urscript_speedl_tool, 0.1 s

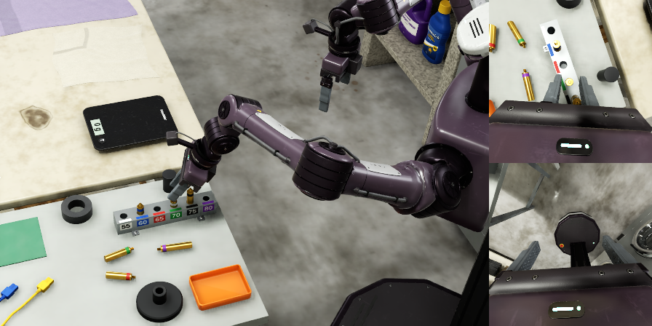R 282 1177 1464, 0 100 0, 49 0 87, 110. L -77 1360 1306, -48 88 3, 7 0 100, 30. Camera 1450, 4 70 72, 100 -6 0

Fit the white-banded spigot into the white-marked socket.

speedl(in_tool([0.000, 0.000, 0.000, 0.00, 0.00, 0.00]), a=5) # right
rq_move(0) # right
speedl(in_tool([-0.017, 0.000, 0.038, 0.00, 0.00, 0.00]), a=5) # left
rq_move(185) # left
